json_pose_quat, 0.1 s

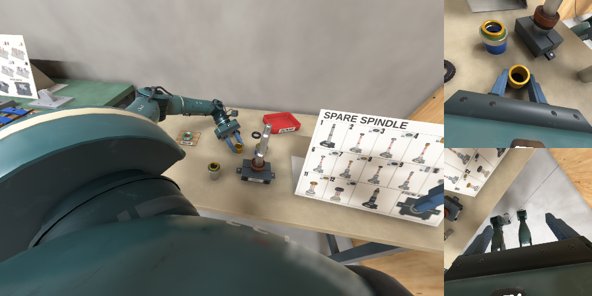R 387 -155 275, 0 0 -100, 0 -100 0, 110. L 467 349 19, -5 -79 -62, -100 7 0, 39. Base. Head 46 46. Camera 85 58 506, 48 50 -72, 72 -69 0
{"right": {"position": [0.387, -0.155, 0.275], "rotation": [0.001, -1.000, 0.000, -0.001], "gripper": 0.110}, "left": {"position": [0.467, 0.349, 0.019], "rotation": [0.320, 0.612, -0.658, 0.300], "gripper": 0.039}, "base": [0.000, 0.000, 0.000], "head": [0.804, 0.803]}

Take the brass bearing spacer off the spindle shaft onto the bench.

{"right": {"position": [0.387, -0.155, 0.274]}, "left": {"position": [0.467, 0.349, 0.016], "gripper": 0.054}}
